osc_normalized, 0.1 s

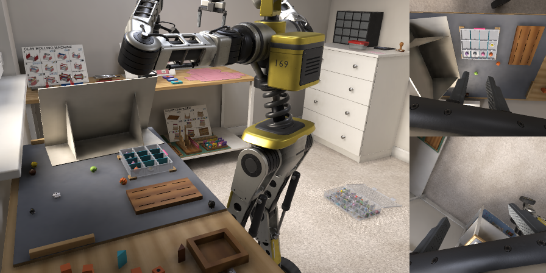R 586 -320 422, 15 0 -99, -88 -45 -13, 110. L 268 349 333, 8 12 -99, -82 57 0, 33. Base. Camera -607 1025 551, 63 -69 -37, -74 -68 1

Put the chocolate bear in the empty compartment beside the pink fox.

[-0.002, 0.003, -0.003, 0.000, 0.000, 0.000, -1.00, 0.000, 0.000, 0.000, 0.000, 0.000, 0.000, 0.41, 0.000, 0.000, -0.025]
